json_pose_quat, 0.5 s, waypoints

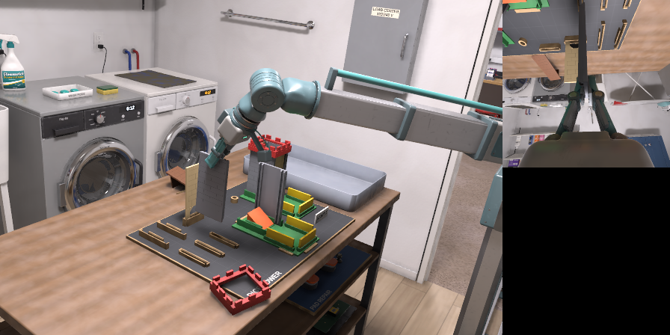R 637 -697 214, 2 -54 -84, 100 1 2, 4. Base. Camera 1447 -46 609, -77 -52 -36, -59 80 10
{"arm": {"position": [0.637, -0.697, 0.214], "rotation": [0.207, 0.678, 0.679, -0.190], "gripper": 0.004}, "base": [0.000, 0.000, 0.000]}

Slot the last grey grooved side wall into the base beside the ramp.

{"arm": {"position": [0.540, -0.632, 0.204], "rotation": [0.200, 0.677, 0.681, -0.196], "gripper": 0.000}}
